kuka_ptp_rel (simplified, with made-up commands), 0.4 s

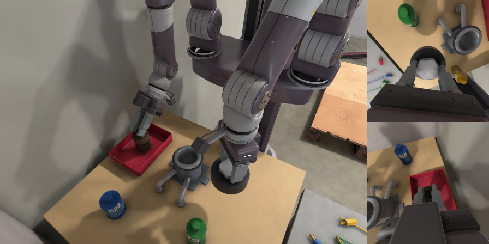R joints 4 8 52 117 2 -44 -1, 446 -219 105, 72 -7 -69, -9 -100 1, 21. L joints -11 22 20 94 1 44 148, 460 109 169, 0 -1 -100, -67 -75 1, 53. Torso joints 609. Base. Camera 758 195 625, -57 -42 -71, -54 84 -5

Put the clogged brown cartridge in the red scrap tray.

R: PTP_REL {A1 0.15, A2 3.13, A3 1.19, A4 -2.76, A5 -0.21, A6 -1.44, A7 0.10}
R: GRIP(55.7)
L: GRIP(43.6)
